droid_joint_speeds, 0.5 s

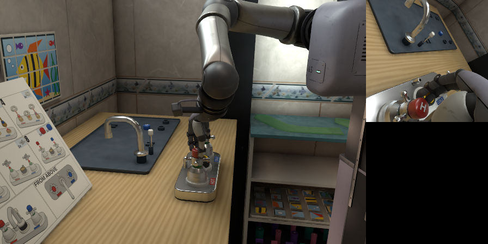R joints 101 -7 63 84 98 99 -11, 421 67 108, 0 1 -100, 11 -99 -1, 34, tips 12 16 104, 20 63 105, 5 63 105, -8 33 53. Torso joints 826. Base. Camera 544 784 396, -12 -95 -29, -99 12 1

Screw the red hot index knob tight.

[0.31, 0.42, -0.21, 0.91, -1.07, -0.86, -1.18, 0.56, 0.000, 0.000, 0.000, 0.000, 0.000, 0.000, 0.000, 0.000, 0.000, 0.000, 0.000, 0.003, -0.002, 0.000, 0.000, 0.000]
